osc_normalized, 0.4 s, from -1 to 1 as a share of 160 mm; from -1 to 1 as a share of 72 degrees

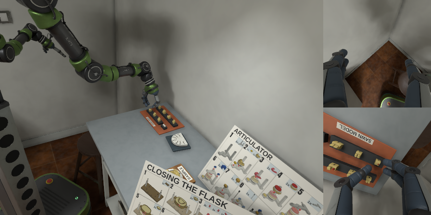R 573 -437 70, 0 0 -100, 0 100 0, 25, tips 0 -21 145, 12 21 146, -12 20 146. L 611 415 182, 57 20 -80, 21 -97 -9, 126, tips 0 75 145, 12 -74 147, -12 -74 147. Base. Camera -471 -998 849, 75 35 -56, 47 -88 9

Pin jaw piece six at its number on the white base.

[-0.008, 0.000, -0.004, 0.000, 0.000, 0.000, 0.59, 0.000, 0.001, -0.004, 0.000, 0.000, 0.004, 0.000, 0.003, -0.004, -0.003, 0.001, 0.001, 0.000, 0.000, 0.000, -1.00, 0.000, 0.000, 0.000, 0.000, 0.000, 0.000, 0.000, 0.000, 0.000, 0.000, 0.000, 0.000]
